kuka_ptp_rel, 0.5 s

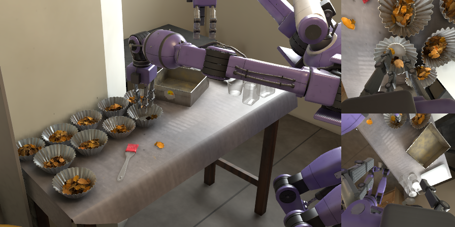R joints 157 91 -86 109 -59 107 -124, 502 -228 337, 0 0 -100, 0 -100 0, 128. L joints 136 14 -97 35 111 -84 115, 721 -167 75, 0 1 -100, 92 -39 0, 26. Torso joints 253. Camera 641 1348 930, -1 -86 -51, -100 1 0

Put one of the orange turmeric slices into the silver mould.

R: PTP_REL {A1 0.04, A2 0.04, A3 0.04, A4 0.07, A5 0.04, A6 0.02, A7 0.05}
L: PTP_REL {A1 -2.44, A2 -0.90, A3 0.05, A4 -0.49, A5 -1.53, A6 1.97, A7 0.05}
L: GRIP(37.7)
